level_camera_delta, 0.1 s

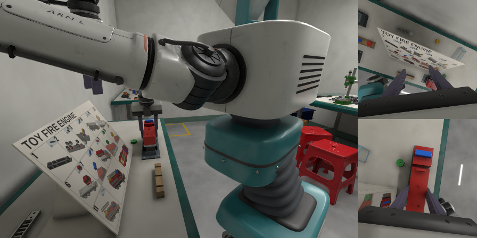R -147 313 741, -3 98 20, 98 -1 18, 53. L -247 53 481, -8 100 5, -64 -9 76, 77. Base. Camera 395, 0 30 95, 100 1 0

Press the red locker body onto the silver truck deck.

R500500500499500500520 L490502516511503517487 B500500500
